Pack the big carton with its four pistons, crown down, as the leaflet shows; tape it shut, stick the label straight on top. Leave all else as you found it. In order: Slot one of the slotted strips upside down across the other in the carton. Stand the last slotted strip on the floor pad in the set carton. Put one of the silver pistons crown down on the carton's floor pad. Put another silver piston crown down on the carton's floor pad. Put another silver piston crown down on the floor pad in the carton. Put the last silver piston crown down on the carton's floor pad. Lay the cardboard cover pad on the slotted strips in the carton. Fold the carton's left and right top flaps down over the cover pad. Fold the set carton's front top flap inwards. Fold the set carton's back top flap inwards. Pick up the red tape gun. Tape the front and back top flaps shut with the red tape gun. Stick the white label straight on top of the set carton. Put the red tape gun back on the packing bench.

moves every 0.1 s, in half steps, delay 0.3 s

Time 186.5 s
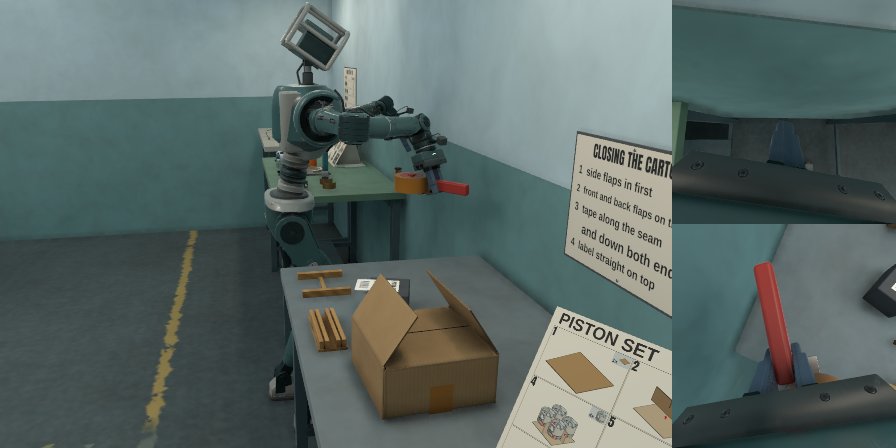C516 R574599689529591471428500430022e507544651 L571594859550587499498500400000e490566909

B441501500
B437500499
B433500499
B430500499
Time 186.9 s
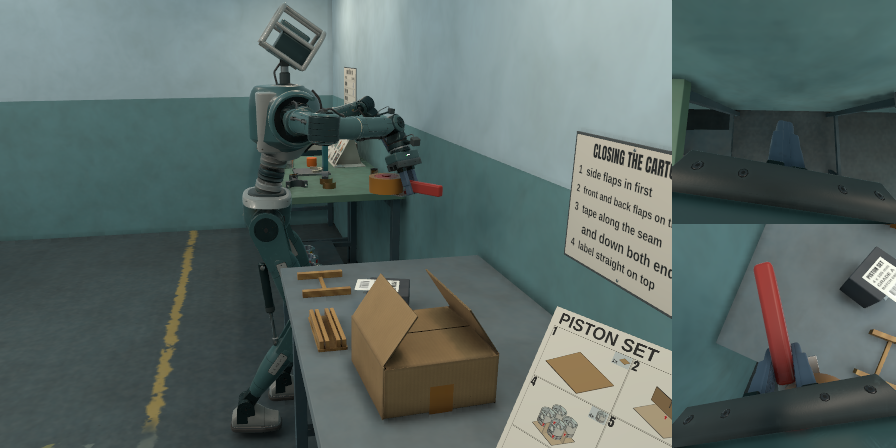C516 R555599687529591471428500430022e490544649 L551594857550587499498500400000e474566907

B429501499
B430501499
B430501499
B432500499
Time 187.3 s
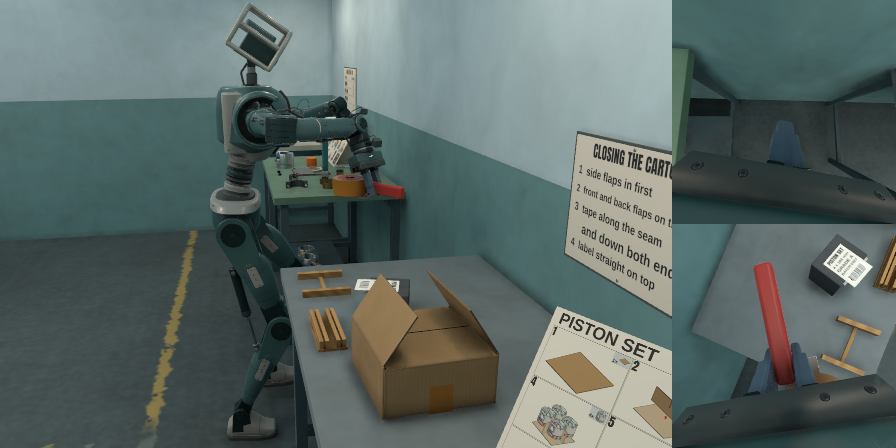C516 R525599682529591471428500431022e462544645 L523594852550587499497500400000e446566903

B435500499
B439500499
B444501499
B451501500
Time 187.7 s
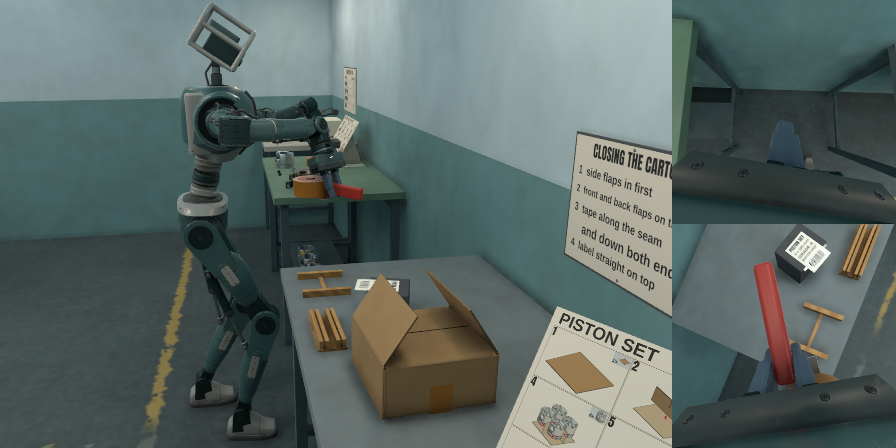C516 R496599677529591470428500431022e431544640 L493594847550587499497500400000e417566899

B457500500
B464500500
B472500499
B481500499
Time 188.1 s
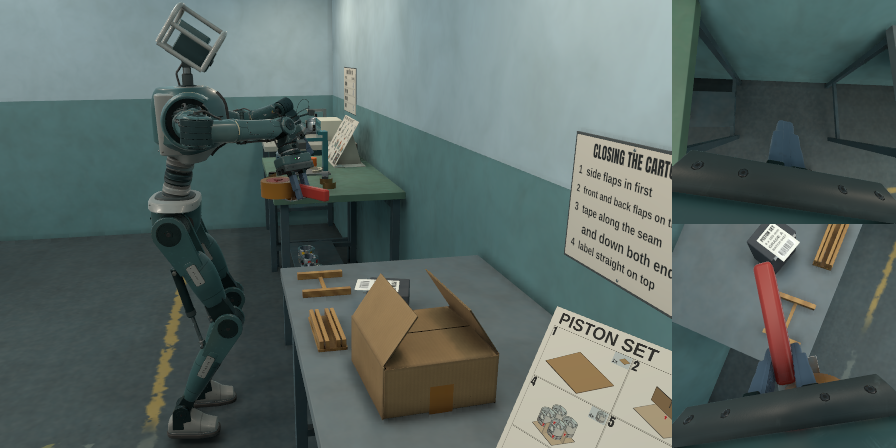C516 R472599674529591470428500431022e407544637 L470594844550587499497500400000e393566895

R502500502500500504500 B490500500
hold
B500499500
B501497500
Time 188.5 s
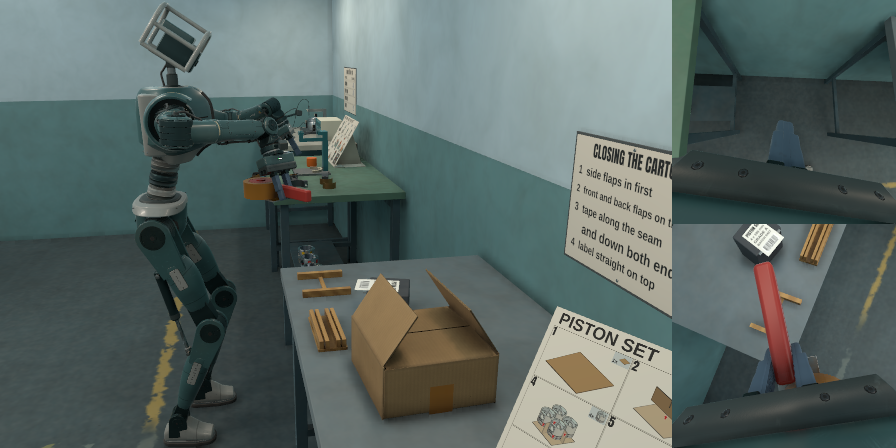C516 R461599672529591470428500431022e394544635 L460593842550587498497500400000e380566893

B500494500
B500492500
B501491500
B501490500
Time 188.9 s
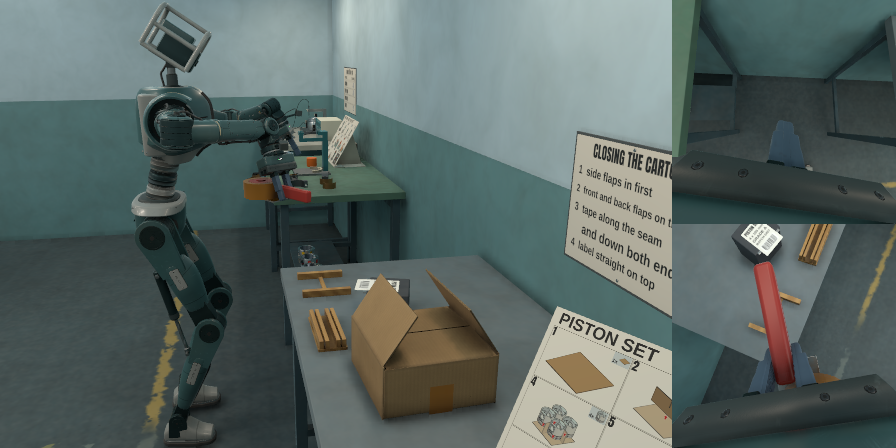C516 R462599672528591470428499431022e394544635 L460594842550587498497500400000e380566893

B501488500
B501486500
B502484500
B502482500
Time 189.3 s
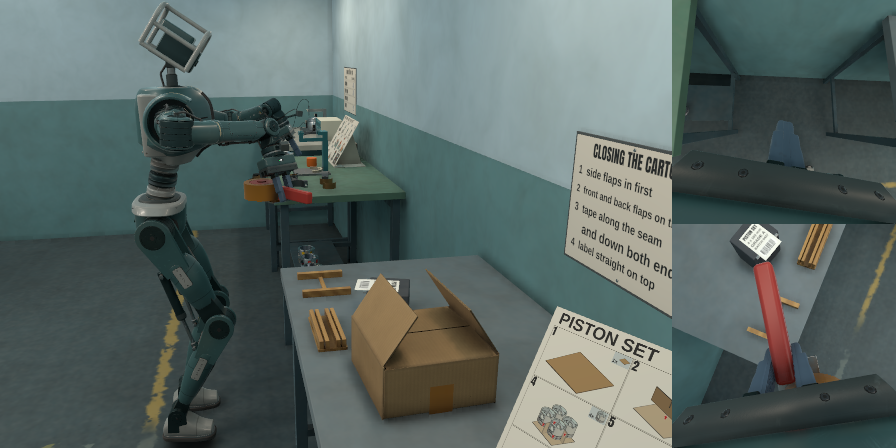C516 R463599668528591470428499431022e395544631 L461594838550587498497500400000e381566889

B502480499
B502479499
B503478500
B503476500
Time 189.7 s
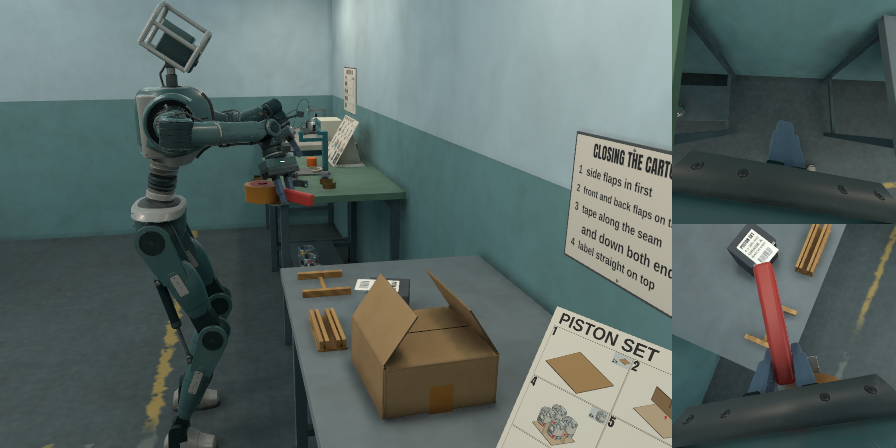C516 R464599661528591470428499431022e397544624 L463594831550587498497500400000e382566882

B503474500
B503473500
B503472500
B503471500
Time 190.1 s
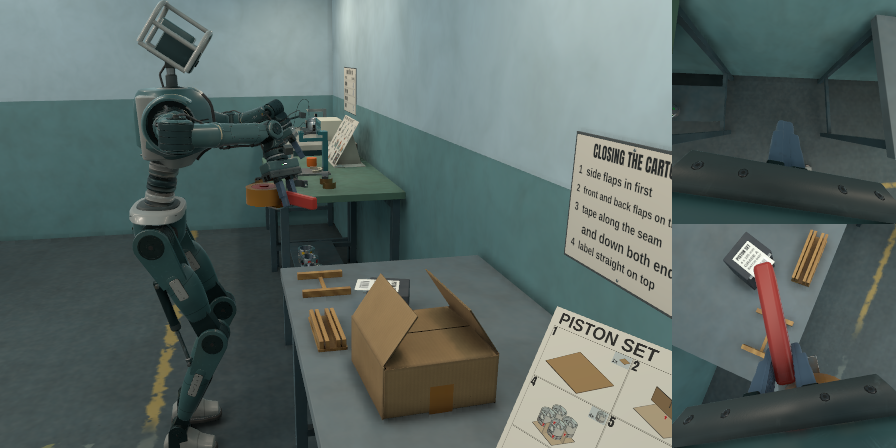C516 R467599651528591470428499431022e399544615 L465594821550587498497500400000e385566873

B504469500
B504468499
B504466499
B504466500
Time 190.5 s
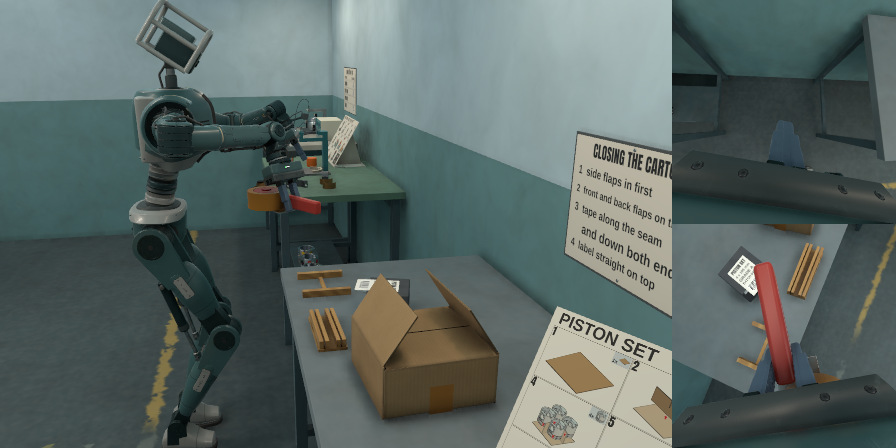C516 R470599639528591470428500431022e402544603 L468594809550587498497500400000e388566861

B504464500
B504464500
B504463499
B504462499
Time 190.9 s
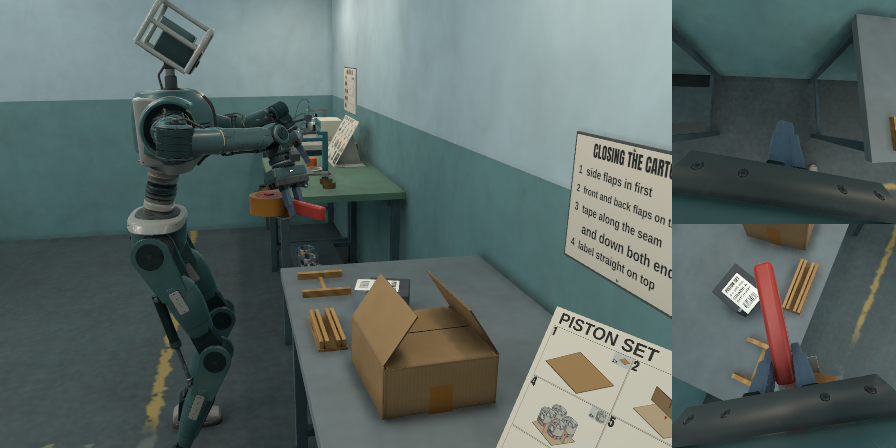C516 R474599624528591470428500431022e405544589 L472594794550587498497500400000e392566847

B504461500
B505461500
B505460500
B505459499
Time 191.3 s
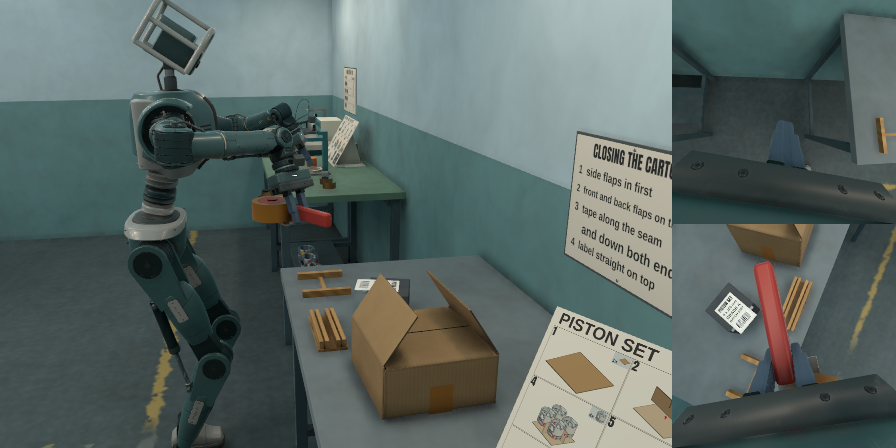C516 R477599608528591470427500431022e409544574 L476594779550587498496500400000e396566832

B504460500
B504459500
B505459500
B505459499
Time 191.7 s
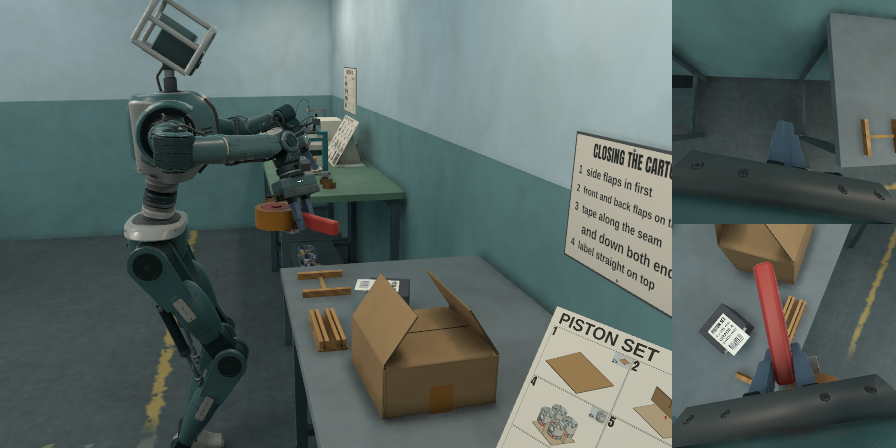C516 R482599591528591470427500431022e413544557 L481594761550587498496500400000e401566815

B505458499
B505459500
B505459500
B504459500
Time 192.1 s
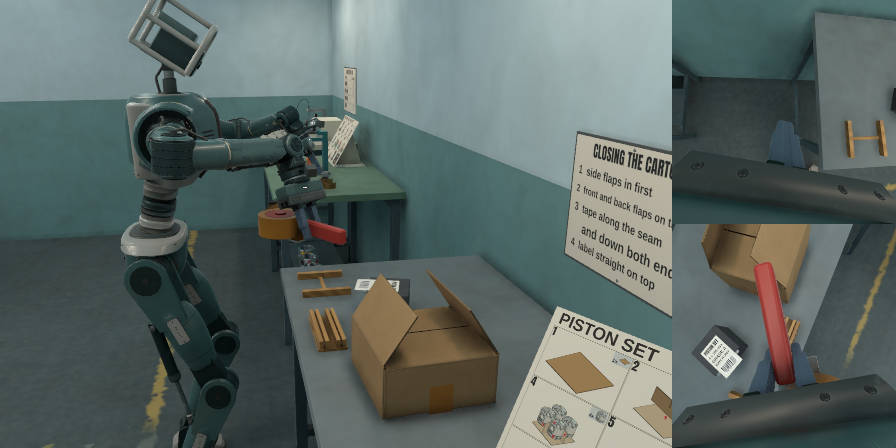C516 R486599574528591470427499431022e418544539 L486594744550587498496500400000e405566797

B504459499
B505459499
B505460500
B504461500
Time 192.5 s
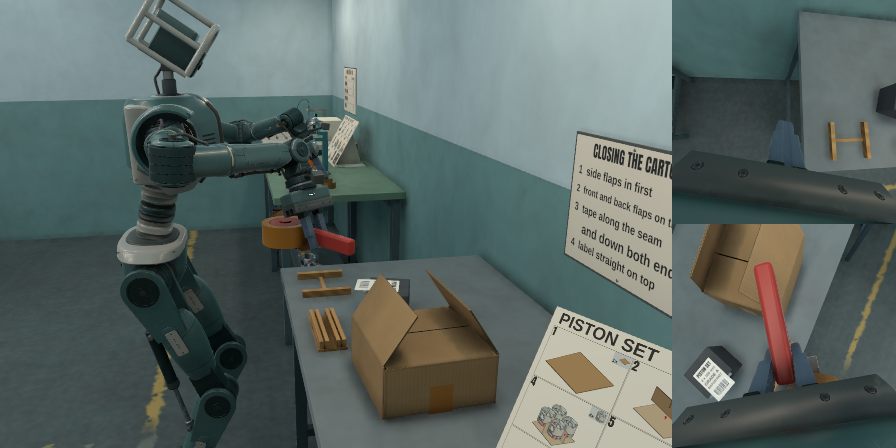C516 R490599557528591470427500431022e422544522 L490594727550587498496500400000e410566780

B504462500
B504462499
B505462500
B504463500
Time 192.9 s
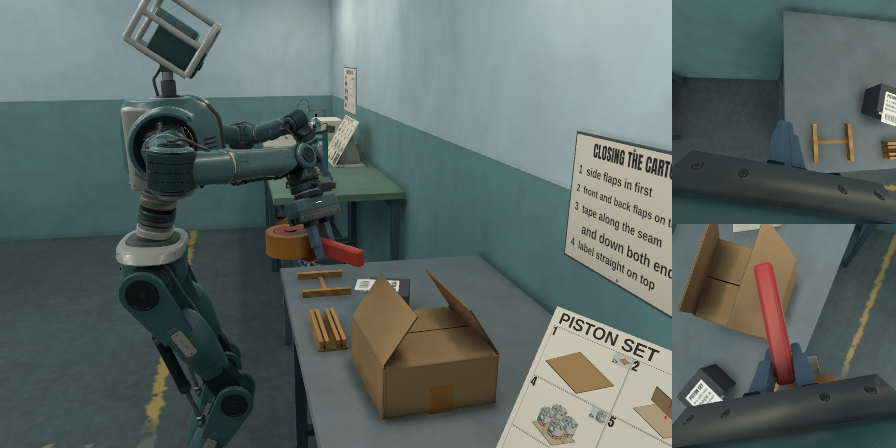C516 R495599540528591470427500432022e426544505 L494594710550587498496500400000e414566763

B504465500
R498496502 B504466499
B504466499
B504467500
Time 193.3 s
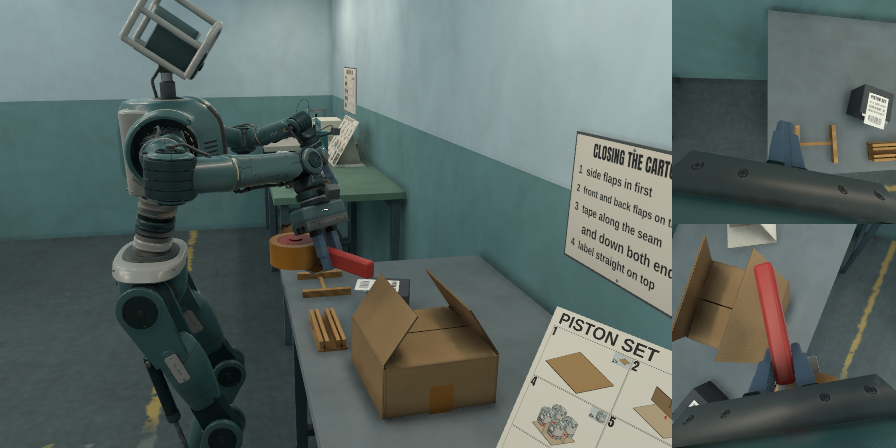C516 R499599524528591470427500432022e430544489 L498594694550587498496500400000e418566747

B504469500
B503470500
B503471500
B503473500
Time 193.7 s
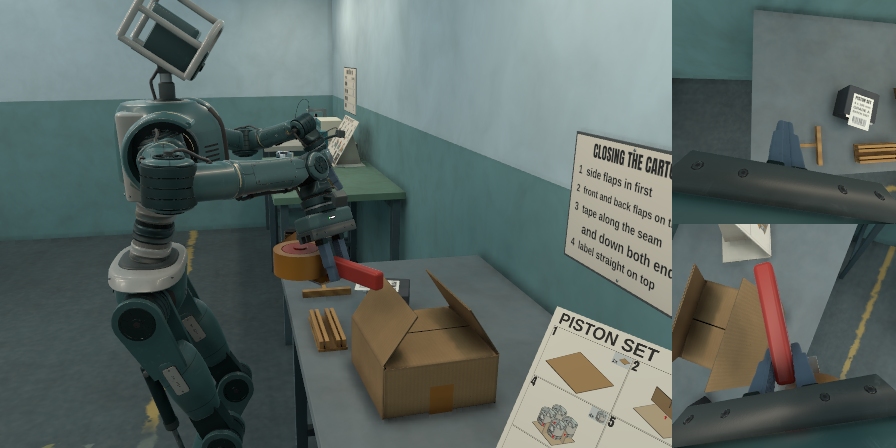C516 R502599510528591470427500432022e434544475 L502594680550587498496500400000e422566733

B503474499
B503476499
B503477500
B502479500
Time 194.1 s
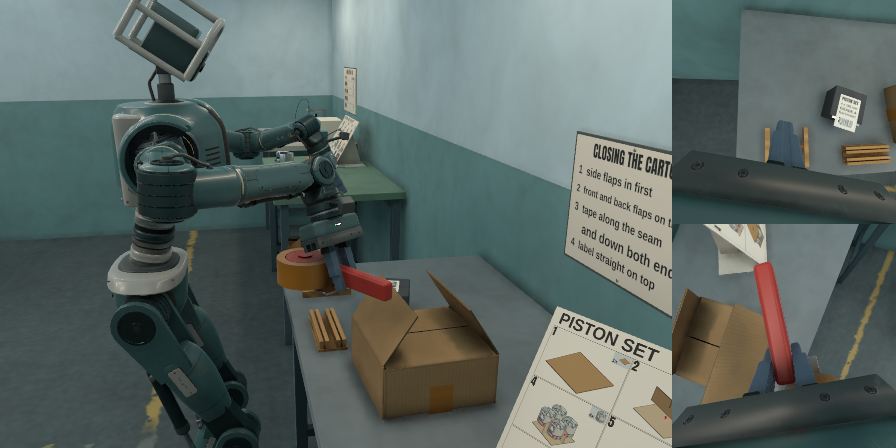C516 R505599498528591470427500432022e437544463 L505594668550587498496500400000e425566721

B502480500
B502482500
B502483500
B502485500
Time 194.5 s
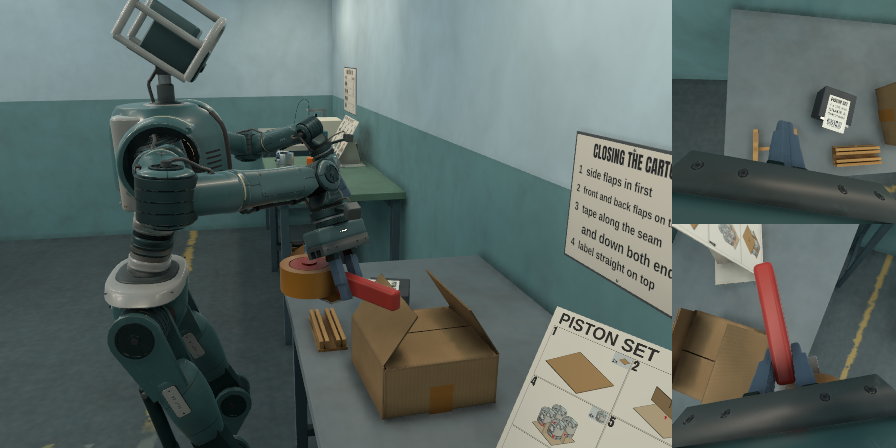C516 R507599488527591470427500432022e439544453 L507594658550587498496500400000e428566711

B501487500
B501489500
B501491500
B501493500
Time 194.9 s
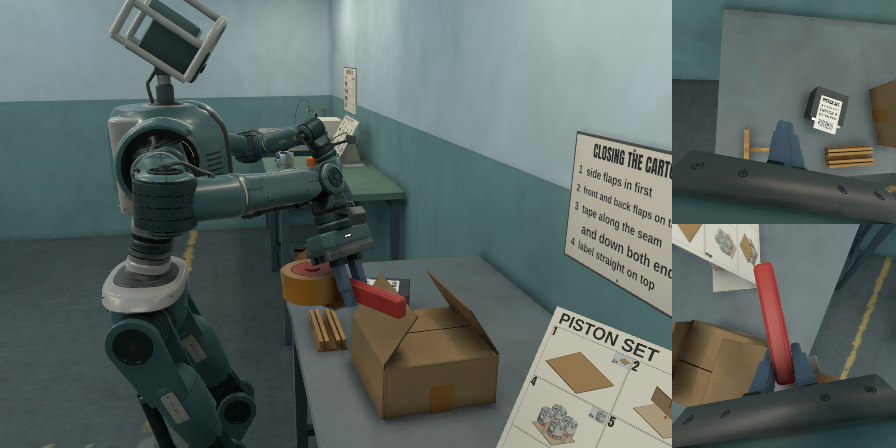C516 R509599481527591470427500432022e441544446 L509594651550587498496500400000e430566704

B501495500
B501496500
hold
hold
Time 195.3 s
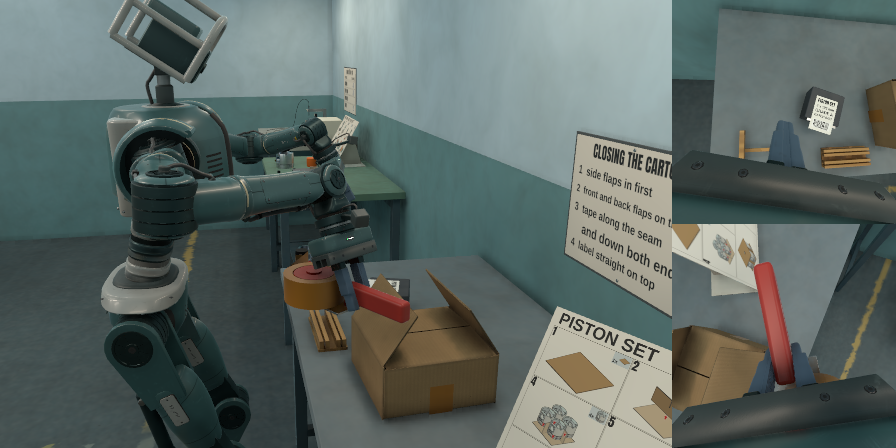C516 R510599478527591470427500432022e442544442 L510594648550587498496500400000e430566700

hold
R532488509502486494500 L510498456502514496540
R567482516502472486500 L523496407506528490540
R583480519503466482500 L528496385508534488540
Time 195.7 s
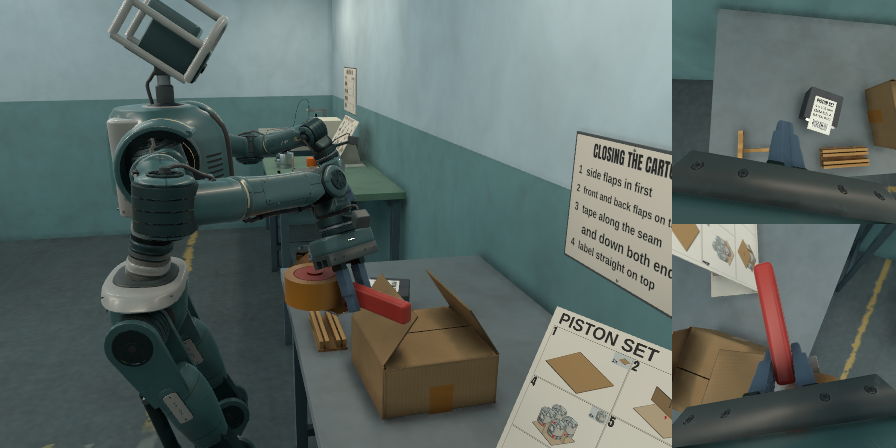C516 R510599477527591470427500432022e442544441 L510594647550587498496500400000e431566699

R581478519503464482500 L528494387508534488540
R577476519501464482500 L526494389506534488540
R577476521501466482500 L526496389506534488540
R577476521503466482500 L526498389508534490540
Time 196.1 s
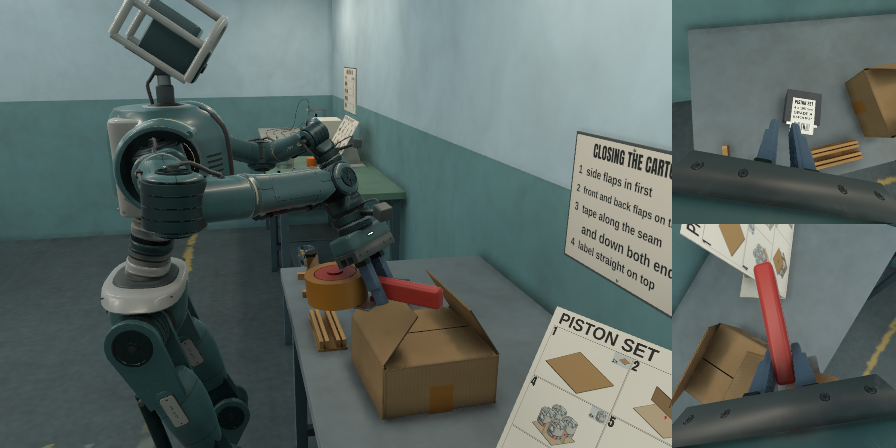C516 R524596480542588478442508419022e445544442 L515593628554584491476505403020e441570693

R577476521503466482500 L524496389508532490540
R577476521503466482500e522490511 L524498387506532488540
R577476523501464482500 L524498387506534488540
R575474523501464482500 L524500391506534488540
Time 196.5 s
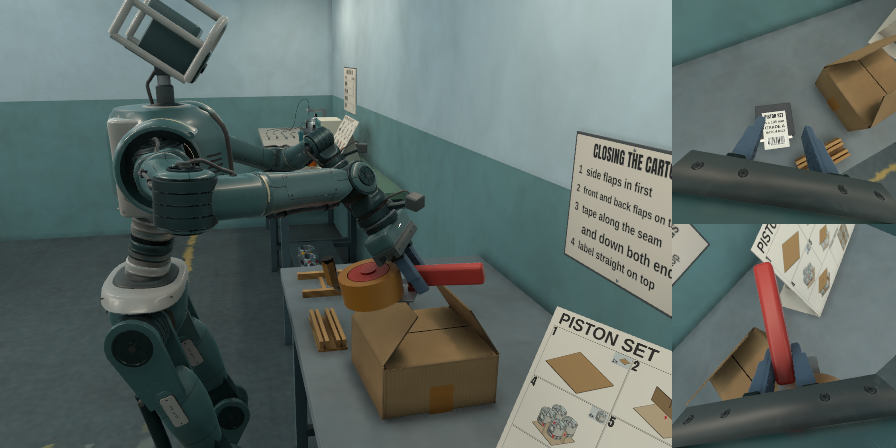C516 R540592484558581491466515407022e448543443 L520592604557580482454513412056e456574680

R571478522501466482500 L524500391506534488500
R565480518501468480500 L522502389506534490500
R553484514501470478500 L522502387506534488500
R530494503499474474500 L522506389506534488500
